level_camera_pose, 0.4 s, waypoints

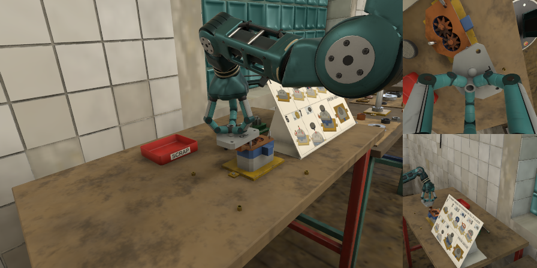R 59 214 588, 1 100 0, -28 1 -96, 13, tips 0 -15 136, 13 8 136, -12 7 136. Base. Camera 346, -3 34 94, 100 8 0
R515553397501600500472501404013t500500500i500500500m500500500 B500500500

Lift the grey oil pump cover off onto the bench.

R493563367500600499464499407000t500516487i477487478m523487477
